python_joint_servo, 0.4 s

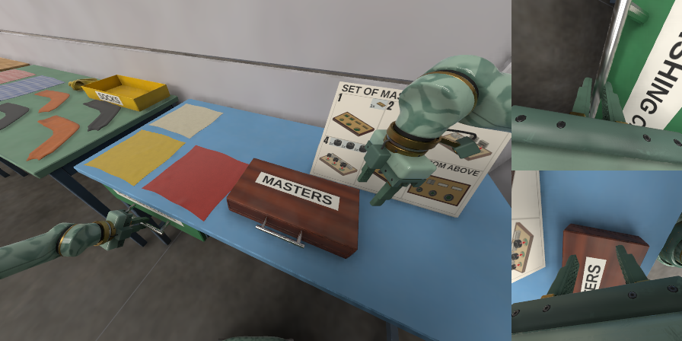R joints 124 60 -102 122 -113 109 -63, 442 -259 942, -1 0 -100, -100 1 1, 57. L joints 43 75 -71 94 -108 12 -99, 504 417 656, 60 -27 -75, 69 -31 66, 16. Torso joints 214. Base. Head 0 46. Camera 203 0 1248, 70 0 -72, 0 -100 0
right.servo_j([2.171, 1.045, -1.785, 2.132, -1.974, 1.898, -1.105])
right.gripper.move(0.057)
left.servo_j([0.753, 1.306, -1.242, 1.633, -1.878, 0.204, -1.726])
left.gripper.move(0.016)
torso.move(0.214)
base.move(0.000, 0.000, 0.000)
head.move(0.000, 0.801)

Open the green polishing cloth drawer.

left.servo_j([0.716, 1.395, -1.260, 1.704, -1.887, 0.229, -1.715])
head.move(-0.002, 0.801)
